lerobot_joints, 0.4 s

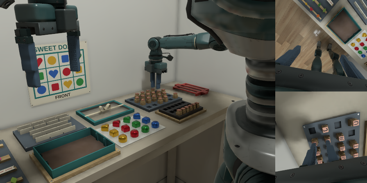R joints 9 54 -4 72 55 -85 -73, 384 -555 58, -1 1 -100, -87 49 1, 27. L joints 88 47 -83 120 -89 95 -107, 384 162 296, 0 0 -100, 0 -100 0, 110. Torso joints 507. Base. Camera 91 515 398, 32 -89 -32, -94 -34 -1
{"right_j1.pos": 8.8, "right_j2.pos": 54.1, "right_j3.pos": -4.3, "right_j4.pos": 72.3, "right_j5.pos": 54.6, "right_j6.pos": -85.4, "right_j7.pos": -72.7, "right_grip.pos": 24, "left_j1.pos": 87.6, "left_j2.pos": 46.9, "left_j3.pos": -83.1, "left_j4.pos": 119.8, "left_j5.pos": -88.9, "left_j6.pos": 95.3, "left_j7.pos": -107.1, "left_grip.pos": 100, "t1.pos": 507.5, "forward.pos": 0.0, "left.pos": 0.0, "turn_left.pos": 0.0}

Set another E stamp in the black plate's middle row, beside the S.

{"right_j1.pos": 15.0, "right_j2.pos": 52.4, "right_j3.pos": -7.1, "right_j4.pos": 66.0, "right_j5.pos": 52.7, "right_j6.pos": -84.7, "right_j7.pos": -75.6, "right_grip.pos": 24, "left_j1.pos": 87.6, "left_j2.pos": 46.9, "left_j3.pos": -83.1, "left_j4.pos": 119.8, "left_j5.pos": -88.9, "left_j6.pos": 95.3, "left_j7.pos": -107.2, "left_grip.pos": 100, "t1.pos": 507.5, "forward.pos": -0.1, "left.pos": -0.1, "turn_left.pos": 0.0}
